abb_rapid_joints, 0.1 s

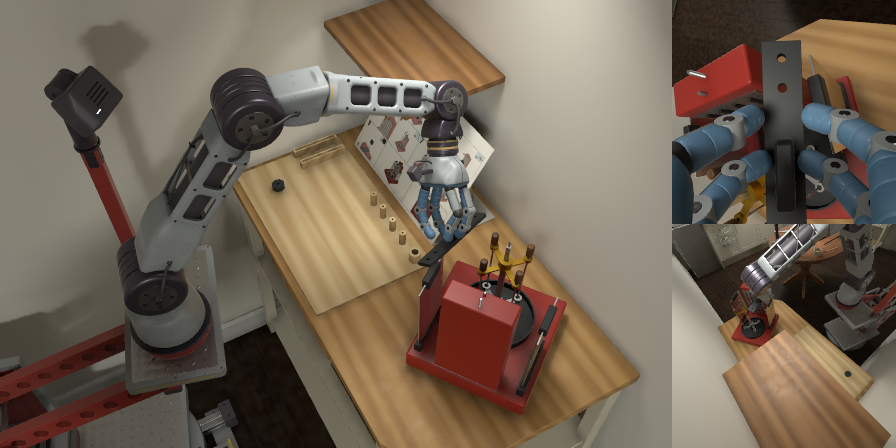R joints -8 30 81 -38 84 -103, 870 -73 342, -10 -63 -77, -54 69 -49, 25, tips 18 -21 147, 18 20 146, -18 17 146, -18 -17 146. Torso joints 391. Base. Camera 535 -900 1421, 9 64 -77, 98 -20 -5
MoveAbsJ [-7.9,30.2,81.3,-37.6,83.9,-103.2], vmax, fine, tool0;
g_MoveTo 24.6;
Set_thumb [18.3,-20.6,146.5];
Set_index [18.4,20.1,146.4];
Set_middle [-18.4,17.3,146.3];
Set_ring [-18.4,-17.1,146.5];
Set_torso [391.2];
Set_base [0.0,0.0,0.0];

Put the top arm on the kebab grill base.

MoveAbsJ [-3.3,32.9,73.1,-32.2,88.2,-117.1], vmax, fine, tool0;
g_MoveTo 24.8;
Set_thumb [18.3,-20.2,146.5];
Set_middle [-18.4,0.3,139.3];
Set_ring [-18.4,0.0,139.5];
